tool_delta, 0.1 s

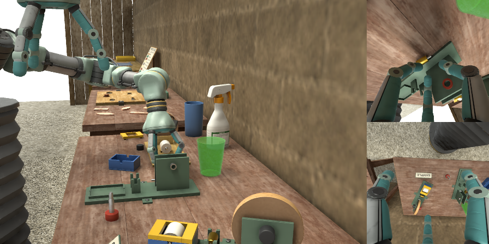R -216 46 630, 0 100 0, 28 0 96, 142, tips 0 -82 147, 71 41 147, -71 41 147. L -59 361 1027, 11 94 -32, 99 -11 3, 34, tips 0 34 147, 18 -10 147, -18 -10 147. Base. Camera 420, 0 23 97, 100 0 0

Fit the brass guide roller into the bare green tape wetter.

R500500500 L502500506500499497501t500499499i500500500m500500500 B500500500
